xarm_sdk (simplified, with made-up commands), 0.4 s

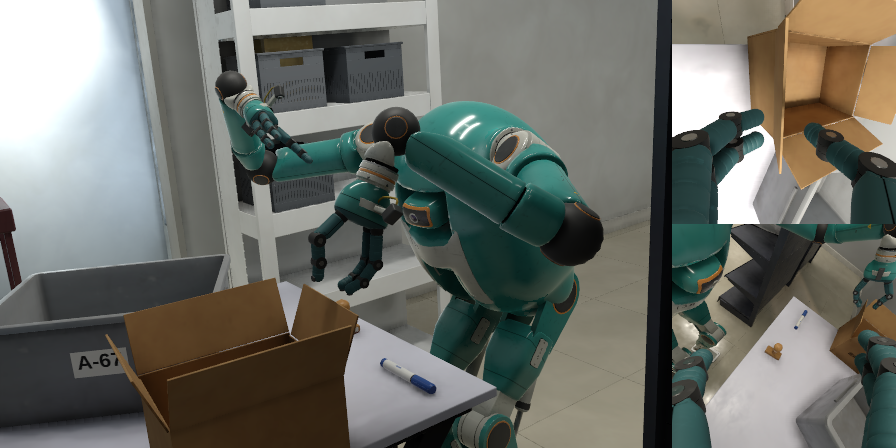R 391 -140 1105, -16 80 -58, 78 47 43, 126, tips 0 -75 146, 12 74 147, -12 74 147. L 581 322 976, 52 -4 -85, 85 -7 52, 36, tips 0 27 146, 12 -26 147, -12 -26 147. Camera 1057 1126 1295, -50 -83 -25, -84 53 -8
right.set_servo_cartesian([391.0, -140.1, 1105.3, 143.7, -43.9, 148.0])
right.set_gripper_position(850)
right.move_thumb(0.0, -74.9, 145.6)
right.move_index(11.5, 73.6, 146.7)
right.move_middle(-11.5, 73.6, 146.7)
left.set_servo_cartesian([581.3, 321.6, 975.6, 148.6, 0.2, 85.5])
left.set_gripper_position(241)
left.move_thumb(0.0, 27.1, 145.7)
left.move_index(11.5, -25.7, 146.6)
left.move_middle(-11.5, -25.7, 146.6)

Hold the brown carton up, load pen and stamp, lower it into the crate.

right.set_servo_cartesian([391.0, -140.0, 1105.3, 143.6, -43.9, 148.1])
left.set_servo_cartesian([584.9, 321.2, 970.4, 148.6, 0.1, 85.6])
left.set_gripper_position(243)
left.move_thumb(0.0, 27.0, 145.8)
left.move_index(11.5, -26.4, 146.0)
left.move_middle(-11.5, -26.4, 146.0)
